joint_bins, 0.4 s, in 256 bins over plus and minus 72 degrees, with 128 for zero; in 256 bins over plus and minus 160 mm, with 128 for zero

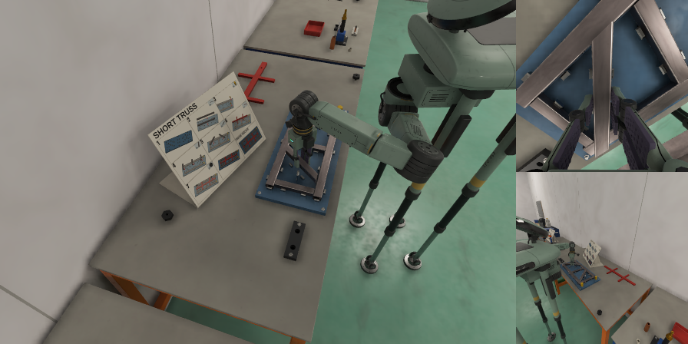R joints -82 105 76 120 69 98 20, 585 135 68, -6 3 -100, -87 -49 4, 25. Torso joints 574. Base. Camera 763 917 919, -2 -65 -76, -100 3 0

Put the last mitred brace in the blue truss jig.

127 128 128 128 129 128 129 31 128 128 128 128
